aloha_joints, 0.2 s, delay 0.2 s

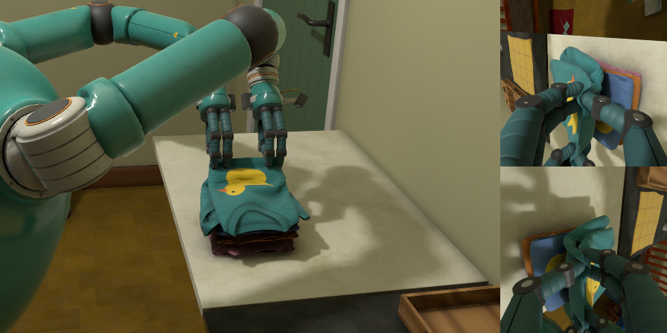R joints 141 30 -114 67 -62 108 -15, 527 -123 906, -24 -59 -77, -27 -72 63, 0, tips 0 -6 142, 12 7 146, -12 8 146. L joints 115 50 -73 102 -61 59 141, 433 -84 905, -25 -59 -77, 24 73 -64, 0, tips 0 5 143, 12 -8 145, -12 -8 145. Torso joints 354. Base. Camera -208 -1029 1418, 55 73 -41, 81 -58 6
[2.009, 0.872, -1.266, 1.781, -1.056, 1.034, 2.470, 0.00, 0.000, 0.005, 0.143, 0.012, -0.008, 0.145, -0.012, -0.008, 0.145, 2.461, 0.519, -1.996, 1.171, -1.086, 1.892, -0.265, 0.00, 0.000, -0.006, 0.142, 0.012, 0.007, 0.146, -0.012, 0.008, 0.146, 0.354, 0.000, 0.000, 0.000]

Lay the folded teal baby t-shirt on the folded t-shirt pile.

[1.970, 0.896, -1.272, 1.784, -1.064, 1.030, 2.429, 0.00, 0.000, -0.014, 0.131, 0.012, 0.010, 0.137, -0.012, 0.010, 0.136, 2.425, 0.464, -1.994, 1.102, -1.096, 1.885, -0.273, 0.00, 0.000, 0.012, 0.132, 0.012, -0.010, 0.137, -0.012, -0.010, 0.137, 0.354, 0.000, 0.000, 0.000]
